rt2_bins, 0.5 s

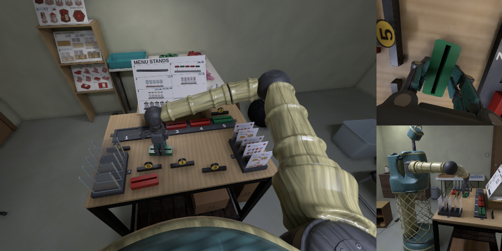R 668 -58 2, 0 0 -100, 94 -34 0, 49. Base. Head -19 44. Camera 128 -27 678, 68 -23 -69, -32 -95 0

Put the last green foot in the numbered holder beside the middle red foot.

0 131 128 146 128 128 128 174 128 128 128 128 128
